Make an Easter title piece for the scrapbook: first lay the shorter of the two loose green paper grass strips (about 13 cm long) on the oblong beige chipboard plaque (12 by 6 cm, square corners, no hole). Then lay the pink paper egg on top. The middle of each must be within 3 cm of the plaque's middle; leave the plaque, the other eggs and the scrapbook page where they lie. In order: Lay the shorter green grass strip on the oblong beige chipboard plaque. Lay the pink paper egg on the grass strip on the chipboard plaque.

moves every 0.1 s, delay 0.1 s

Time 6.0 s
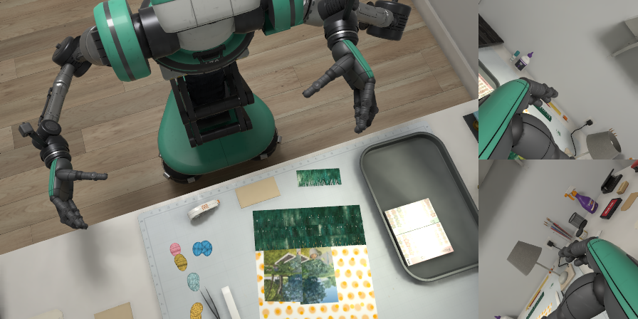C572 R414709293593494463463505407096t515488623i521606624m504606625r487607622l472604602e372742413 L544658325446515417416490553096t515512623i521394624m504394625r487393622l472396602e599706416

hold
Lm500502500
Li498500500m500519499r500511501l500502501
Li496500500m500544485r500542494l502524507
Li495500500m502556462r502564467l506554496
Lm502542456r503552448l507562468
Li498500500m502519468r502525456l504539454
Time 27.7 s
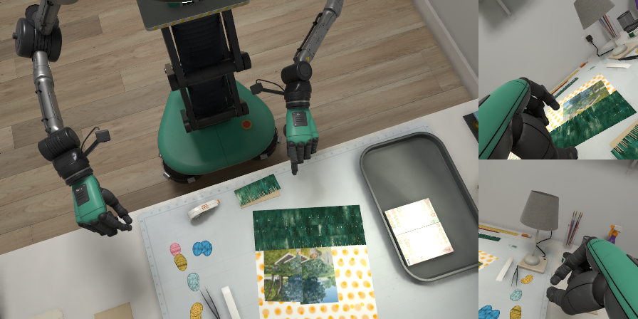C572 R436711280548582469515458410000t515537624i517556626m506543575r490540566l478539560e373695392 L534729324502585447496553585038t515489624i515417625m506456574r490459566l479461559e570693446

R515528493496497518500 L507499501500503500500
R515529492498497518500
R516530490501496518500 L500500500
R518531488504496518500
R519531486509497516500
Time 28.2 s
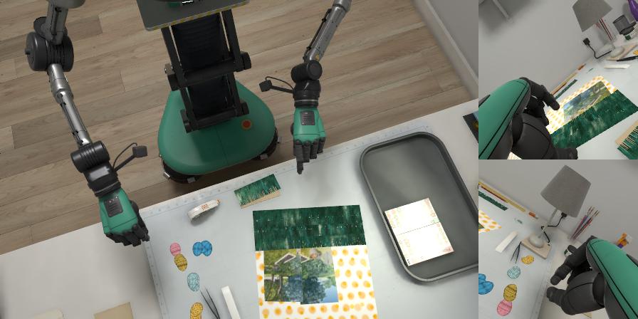C572 R442726276522592469534463413000t515537624i517556626m506543575r490540566l478539560e380698385 L537728324500585447499553585038t515489624i515417625m506456574r490459566l479461559e574689446

R520530485513498513500
R519526484515499510500
R518524485516500508500
R515520487515500507500
R512516489513500506500
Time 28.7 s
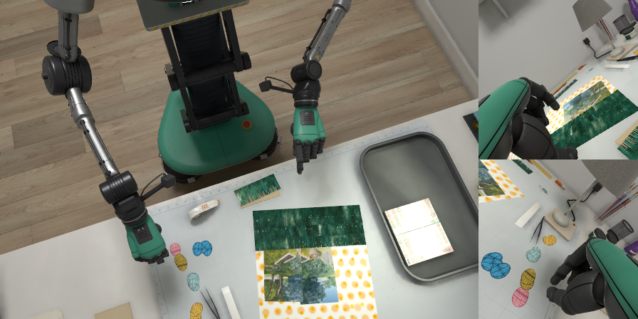C572 R451740269503600492541492409000t515537624i517556626m506543575r490540566l478539560e394697369 L537728324500585447499553585038t515489624i515417625m506456574r490459566l479461559e574689446

R509511492509500505500
R507508495506500503500
R503504498
R501501499501500500500
hold
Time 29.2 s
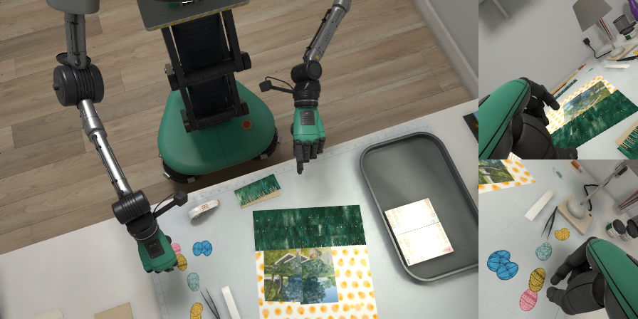C572 R454745267498600505541505409000t515537624i517556626m506543575r490540566l478539560e404693359 L537728324500585447499553585038t515489624i515417625m506456574r490459566l479461559e574689446

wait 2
Rt502484500
Rt503477502
Rt502476501
Rt500478499
hold
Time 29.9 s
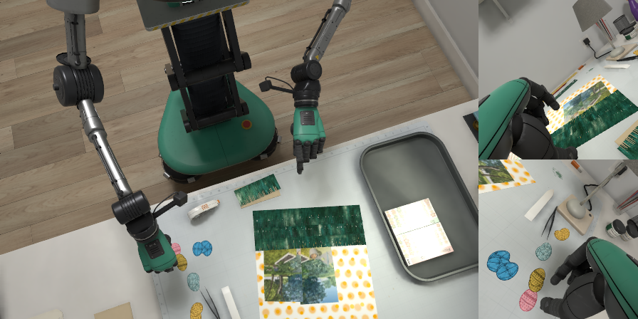C572 R454745267498600505541505409017t518518626i517556626m506543575r490540566l478539560e404693359 L537728324500585447499553585038t515489624i515417625m506456574r490459566l479461559e574689446

hold
hold
Rt500499500
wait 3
R499512505
R497523510
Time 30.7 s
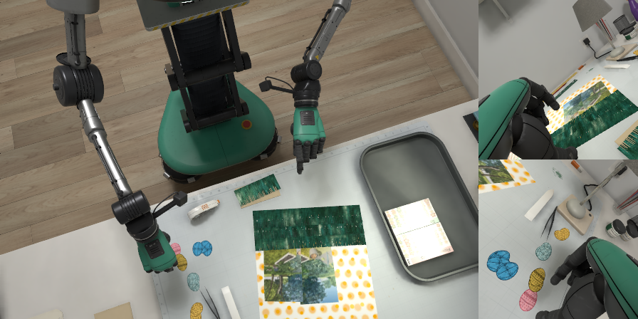C572 R454745267498600505541505409031t517504624i517556626m506543575r490540566l478539560e404693359 L537728324500585447499553585038t515489624i515417625m506456574r490459566l479461559e574689446

R497528512
R497523509
R499519506
R500516503
R501513500
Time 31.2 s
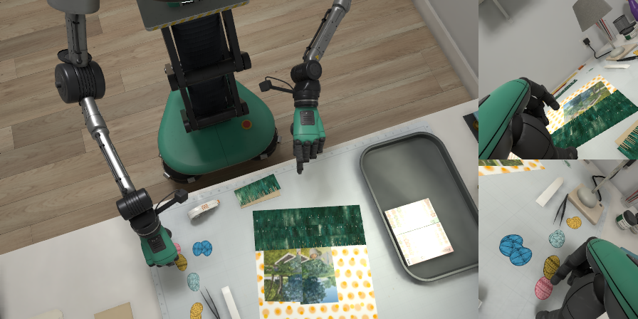C572 R453756271498600505541506409031t517504624i517556626m506543575r490540566l478539560e403696363 L537728324500585447499553585038t515489624i515417625m506456574r490459566l479461559e574689446

R500511499
R499508501i499502500
R499508502
hold
hold
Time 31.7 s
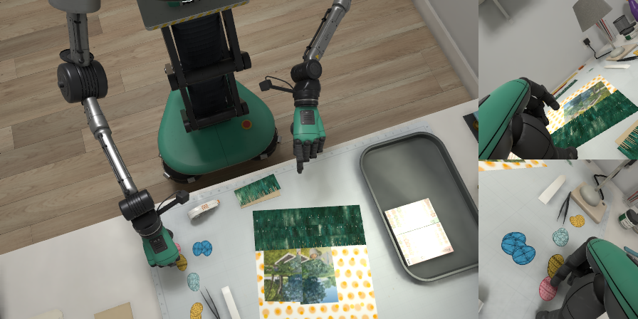C572 R453759270498600504541504409029t517504624i517553624m506543575r490540566l478539560e404696363 L537728325500585447499553585038t515489624i515417625m506456574r490459566l479461559e574689446

hold
R488506532
R477504560
R476503564
R485503540
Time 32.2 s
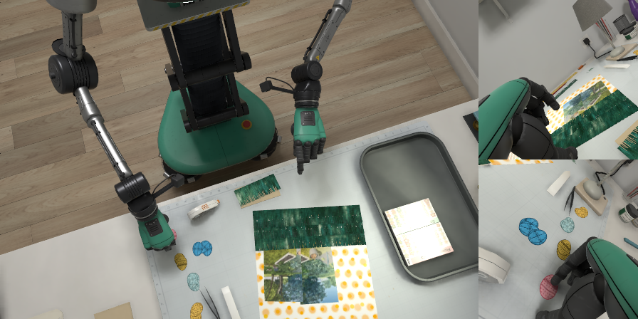C572 R448759284498600503541504409031t517504624i516555625m506543575r490540566l478539560e396700372 L537728324500585447499553585038t515489624i515417625m506456574r490459566l479461559e574689446

R494504516
R498504504
hold
hold
hold
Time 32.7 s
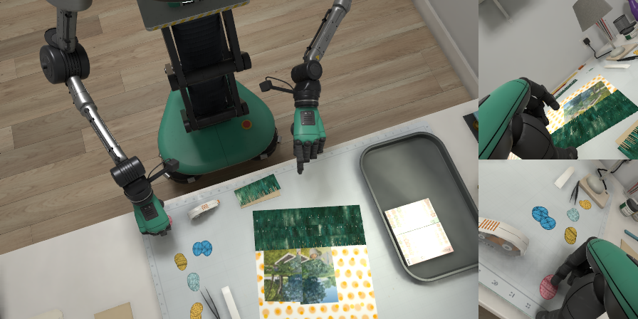C572 R446759290498600504541504409030t517504624i516555625m506543575r490540566l478539560e389701379 L537728324500585447499553585038t515489624i515417625m506456574r490459566l479461559e574689446

R497504507
R494505512
R492505517
R492506519500500500500
R492506519495500498500
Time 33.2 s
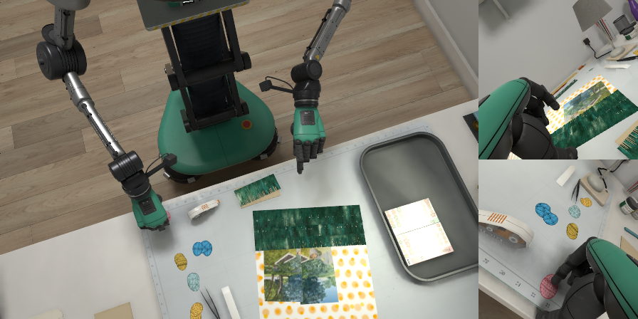C572 R445758294498600504541504409031t517504624i516556625m506543575r490540566l478539560e387701382 L537728324500585447499553585038t515489624i515417625m506456574r490459566l479461559e574689446

R492507517488501495500
R494508515484500493500
R495508513483500493500
R495508511484500493500
R496508509484500492500
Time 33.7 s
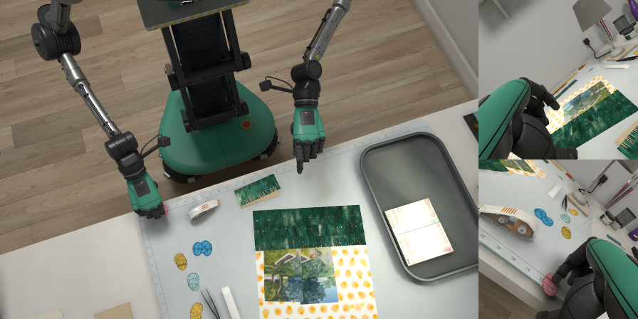C572 R442759300509598480540478411033t517504624i516559626m506543575r490540566l478539560e381701397 L537728324500585447499553585038t515489624i515417625m506456574r490459566l479461559e574689446

R497508506483500492500
R497507505484501493500
R498506504490501496500
R499504502496500499500
hold
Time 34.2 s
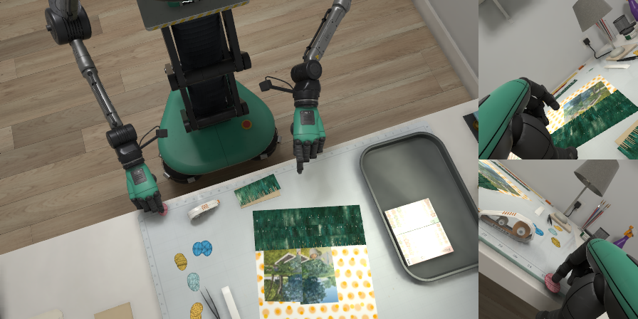C572 R442760302519588457536453419033t517504624i515560626m506544575r490540566l478539560e385704412 L537728325500585447499553585038t515489624i515417625m506456574r490459566l479461559e574689446

R499503500
hold
R500501499501501500500
R501497497501503500500
R502495494501504500500
R503496493
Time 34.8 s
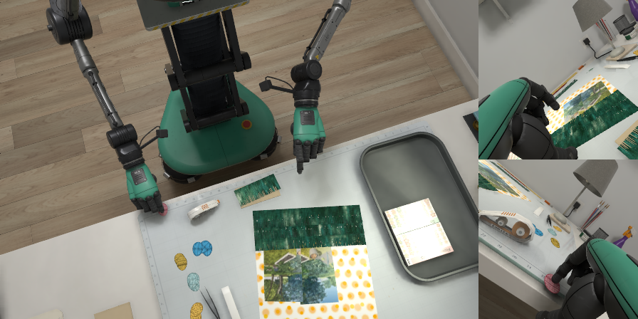C572 R442760301519588457535453419032t517504624i516558626m506543575r490540566l478539560e386704412 L537728324500585447499553585038t515489624i515417625m506456574r490459566l479461559e574689446

R503500494
R502505497
R500505501
R498503506
R496503510
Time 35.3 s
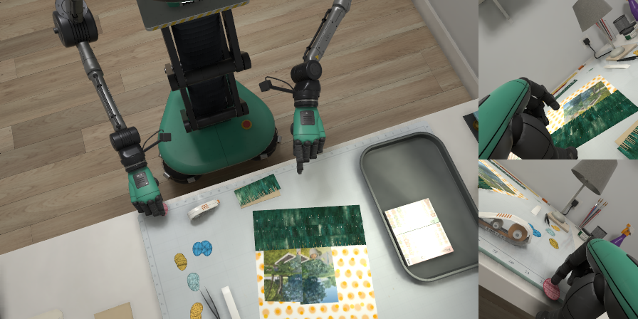C572 R443760299518588457533453418032t517504624i516557625m506543575r490540566l478539560e389706411 L537728324500585447499553585038t515489624i515417625m506456574r490459566l479461559e574689446

R495502511500500501500
R496502509
hold
hold
hold
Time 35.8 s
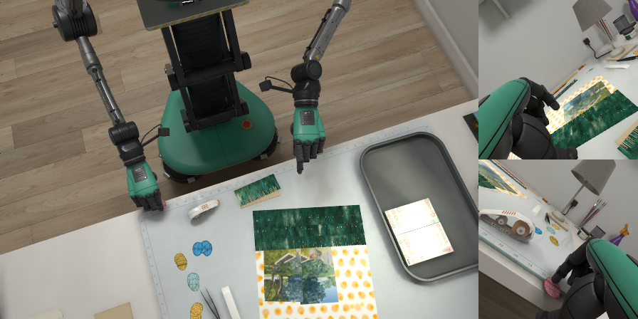C572 R442760303517588456533453418033t517504624i516559626m506544575r490540566l478539560e389705415 L537728324500585447499553585038t515489624i515417625m506456574r490459566l479461559e574689446

Rt500512500
Rt500518500
hold
Rt500509500
hold
hold
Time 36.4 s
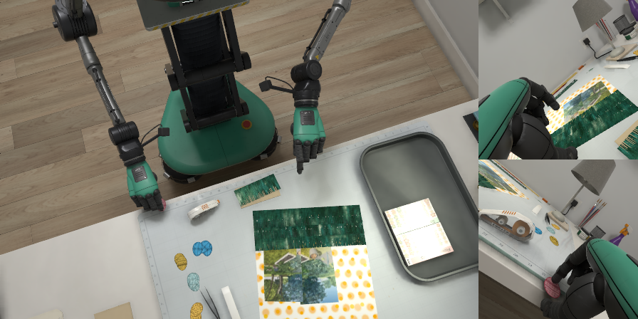C572 R442760303517588456533453418016t517521624i516559626m506544575r490540566l478539560e389705415 L537728324500585447499553585038t515489624i515417625m506456574r490459566l479461559e574689446

Rt500501500
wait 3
R499502502t498504500i501496500
R498502504t498507500i501494500
R498502505i501492499
R498502504t499506500i500495499
R499500503t500506500
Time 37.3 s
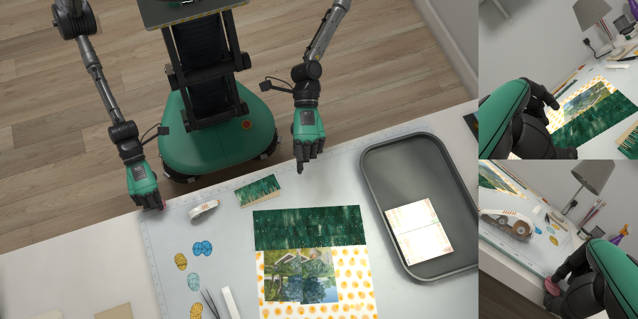C572 R441760304517588456533453418009t515527625i516558627m506543575r490540566l478539560e388705416 L537728324500585447499553585038t515489624i515417625m506456574r490459566l479461559e574689446

R499498502t500506500
R499497501t500506500
R499496500t500506500
Rt500506500i500499499
R500497500t500506499
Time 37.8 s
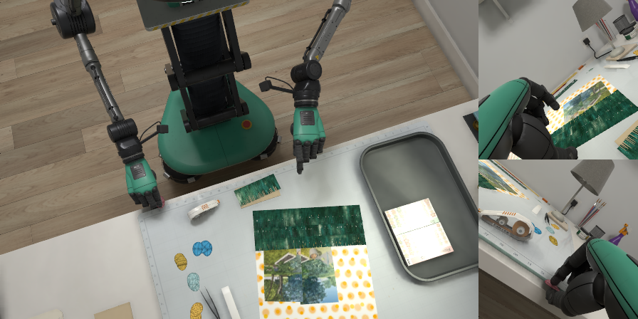C572 R441759305517588457533453418000t515536625i516555626m506543575r490540566l478539560e387704417 L537728324500585447499553585038t515489624i515417625m506456574r490459566l479461559e574689446

R500497500t500506500
R500497500t500506500
R500497500t500505500
R500495500t500506500
R500491499t500504498i501495498m500500499r500500499
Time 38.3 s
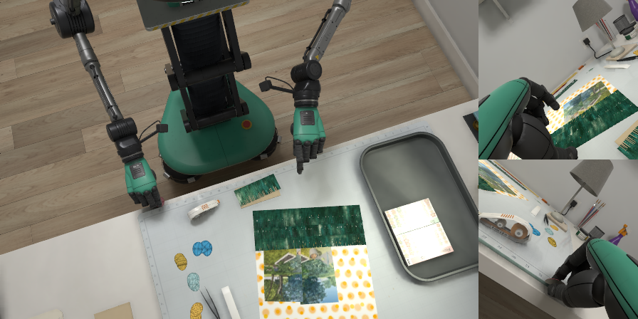C572 R441758305517588457533453418000t515542625i516556626m506543575r490540566l478539560e387704417 L537728324500585447499553585038t515489624i515417625m506456574r490459566l479461559e574689446

R501488498t500505497i501493498m500500497r500500497l501500498
R502486496t500506498i501491498
R503484493m500500497r500500497l501500497
R504484490m500500497r500500497
R504486489m500500497r500501498l500501498
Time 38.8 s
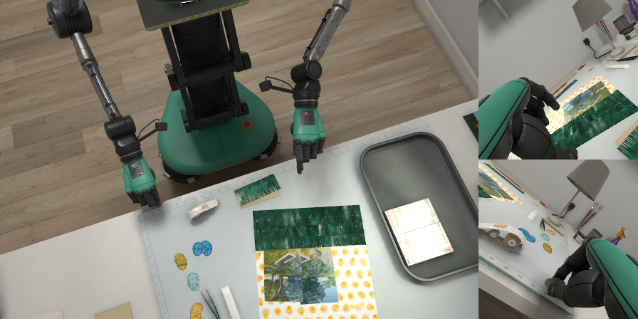C572 R441752303517588457533453418000t515542626i516555626m506544572r490540563l479539557e385703416 L537728324500585447499553585038t515489624i515417625m506456574r490459566l479461559e574689446

R503492493r500501498
Rt500509497i501492498
hold
hold
Ri501492498
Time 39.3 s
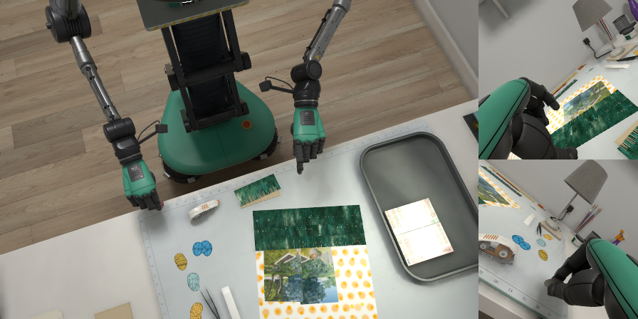C572 R443748300517588457533453418000t515541626i516555626m506543569r490541561l479540555e385704413 L537728324500585447499553585038t515489624i515417625m506456574r490459566l479461559e574689446

R505496500
R513488499500498500500
R525481499500496499500
R536478501499494500500
R544482505499492500500
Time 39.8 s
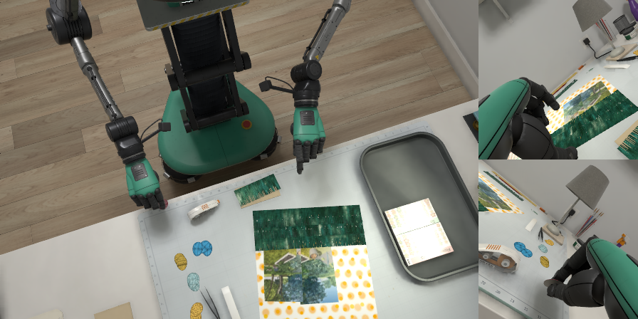C572 R448745300518588457535453419000t515541626i516553626m506543569r490541561l479540555e386704411 L537728324500585447499553585038t515489624i515417625m506456574r490459566l479461559e574689446

R548490509499491499500
R549497512500491499500
R549500513500491499500
R549499512499491500500
R549500512499491499500
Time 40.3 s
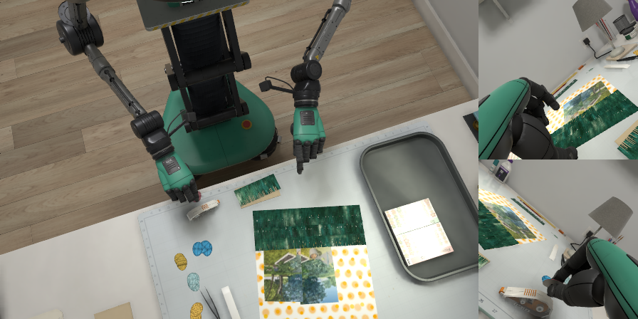C572 R471740304525588459546452425000t515540626i516553626m506543569r490541561l479540555e393707406 L537728324500585447499553585038t515489624i515417625m506456574r490459566l479461559e574689446

R550500513499491499500
R550500513500491499500
R548504512500491499500
R545513511500492499500
R537521509499493500500
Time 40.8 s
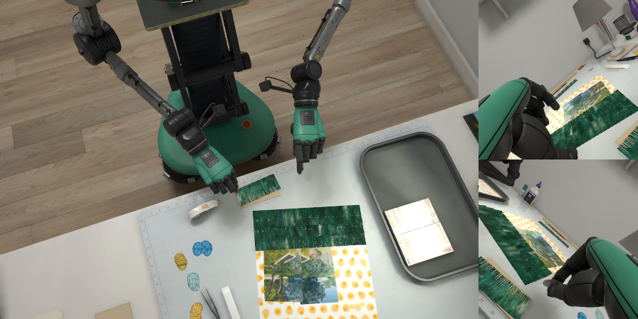C572 R496741310532587463556451434000t515540626i516553626m506543569r490541561l479540555e405710401 L537728324500585447499553585038t515489624i515417625m506456574r490459566l479461559e574689446

R526525506499495500500
R515523503
R509519502500498499500
R506513502
R503509501
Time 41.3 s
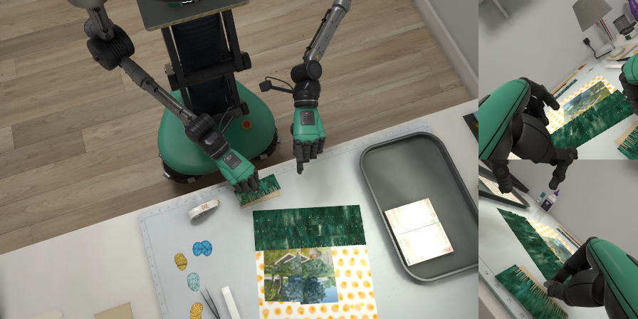C572 R509751313535587464561450439000t515540626i516553626m506543569r490541561l479540555e413711398 L537728324500585447499553585038t515489624i515417625m506456574r490459566l479461559e574689446

R502505500
hold
hold
R500499500
hold
Ri501494498
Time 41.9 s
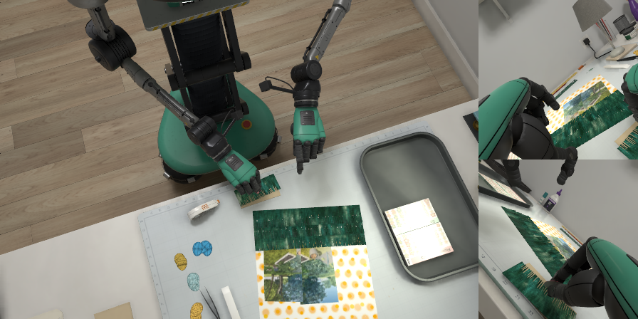C572 R510754313535587465561450439000t515540626i516553626m506543569r490541561l479540555e414711398 L537728324500585447499553585038t515489624i515417625m506456574r490459566l479461559e574689446

R500500500t500501500i500502500m500500501r500500501l500500501
Rt500483501i498521502m500500504r500500502l500499502
R499500501t501474499i499528500m500500505l500499504
R498498502t501477499i499527500m500500504r500500502
R496497503t500483498i500518498r500500502
R495495504i500507498m500500501r500500502
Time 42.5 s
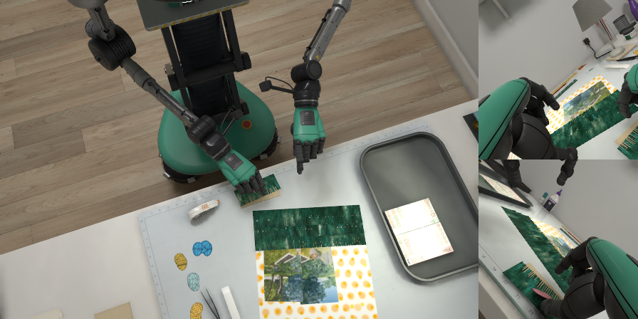C572 R509754314535587465561450439029t515517626i515579627m506543574r490541563l478539559e414711398 L537728324500585447499553585038t515489624i515417625m506456574r490459566l479461559e574689446

R494494506r500500502
R493491507
R493486507r500499501
R494480506
R494472505
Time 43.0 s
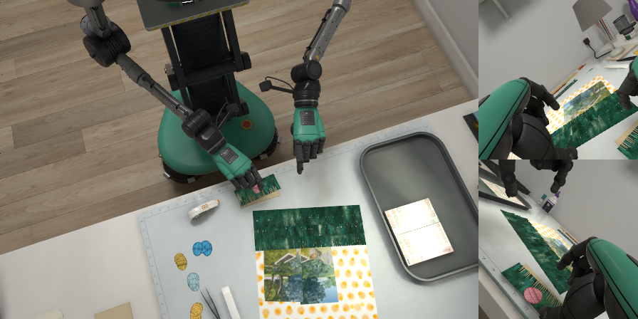C572 R506749317535587465561450439037t515511625i515583625m506543574r490540566l478539559e410711401 L537728324500585447499553585038t515489624i515417625m506456574r490459566l479461559e574689446

R492466502
R480468494
R466473485499500499500
R455481478499501499500
R453487475499501499500
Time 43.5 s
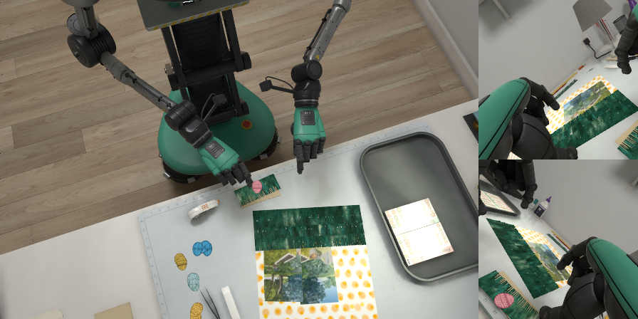C572 R496734314536586464561449439037t515511625i515583625m506543574r490540566l478539559e400709399 L537728324500585447499553585038t515489624i515417625m506456574r490459566l479461559e574689446

R459491478499501499500
R467492482
R477495488
R485497491
R492499495
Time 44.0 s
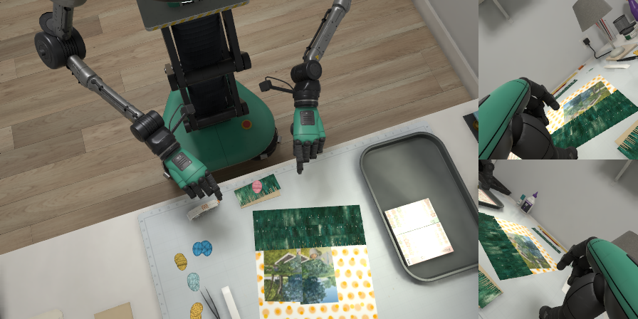C572 R479730305536585462560448439037t515511625i515583625m506543574r490540566l478539559e384702392 L537728324500585447499553585038t515489624i515417625m506456574r490459566l479461559e574689446

R497499498
hold
hold
hold
hold
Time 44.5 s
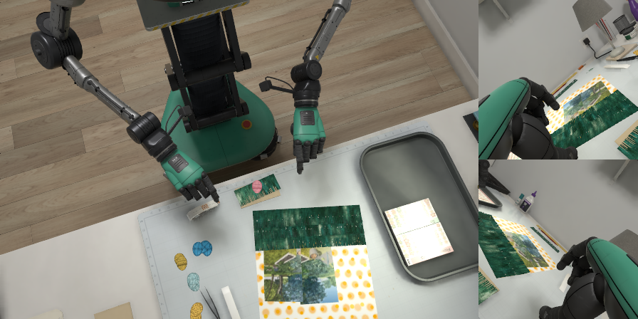C572 R478730304536585462560448439037t515511625i515583625m506543574r490540566l478539559e382701391 L537728324500585447499553585038t515489624i515417625m506456574r490459566l479461559e574689446

hold
hold
hold
hold
hold
